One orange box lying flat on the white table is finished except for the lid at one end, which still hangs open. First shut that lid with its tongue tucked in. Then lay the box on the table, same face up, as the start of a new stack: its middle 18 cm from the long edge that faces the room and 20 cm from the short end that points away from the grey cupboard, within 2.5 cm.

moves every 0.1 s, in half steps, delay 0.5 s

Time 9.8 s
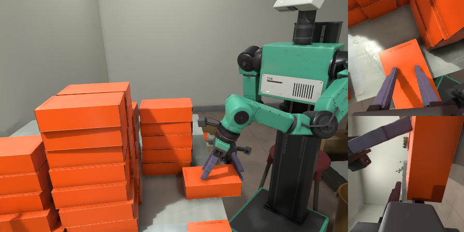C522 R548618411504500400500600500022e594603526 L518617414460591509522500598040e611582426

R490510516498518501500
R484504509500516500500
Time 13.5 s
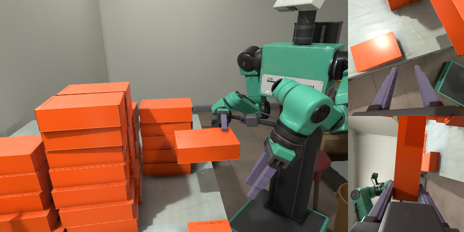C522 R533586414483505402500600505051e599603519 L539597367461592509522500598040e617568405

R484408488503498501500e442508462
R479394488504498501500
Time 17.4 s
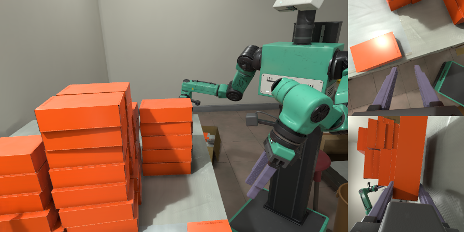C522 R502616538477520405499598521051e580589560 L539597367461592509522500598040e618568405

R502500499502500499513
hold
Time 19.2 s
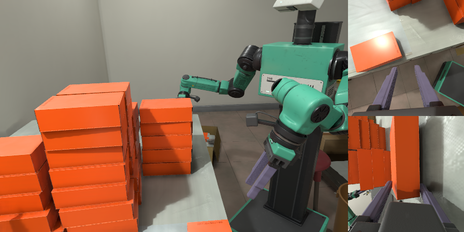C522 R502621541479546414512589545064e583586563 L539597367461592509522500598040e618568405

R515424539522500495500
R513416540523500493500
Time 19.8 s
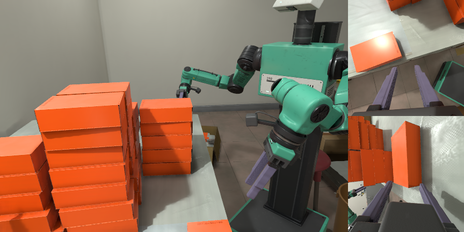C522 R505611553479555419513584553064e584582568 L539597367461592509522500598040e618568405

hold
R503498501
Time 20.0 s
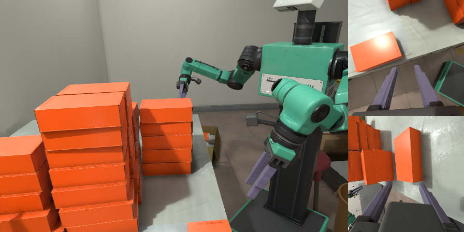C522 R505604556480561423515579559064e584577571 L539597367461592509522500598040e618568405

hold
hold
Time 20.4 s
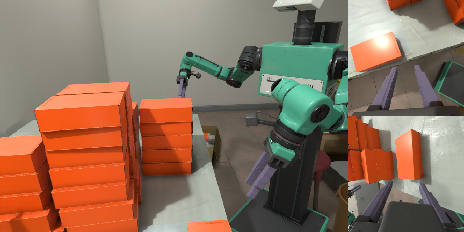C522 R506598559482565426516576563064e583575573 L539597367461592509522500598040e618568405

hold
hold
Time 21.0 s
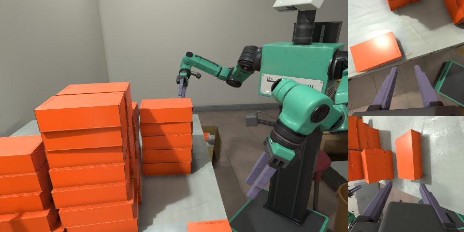C522 R506598559482565426516576563064e583575573 L539597367461592509522500598040e618568405

hold
hold
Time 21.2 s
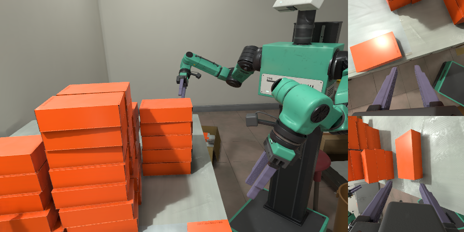C522 R506598559482565426516576563064e583575573 L539597367461592509522500598040e618568405

hold
hold
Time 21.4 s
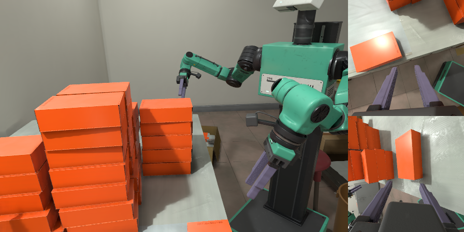C522 R506598559482565426516576563064e583575573 L539597367461592509522500598040e618568405

done
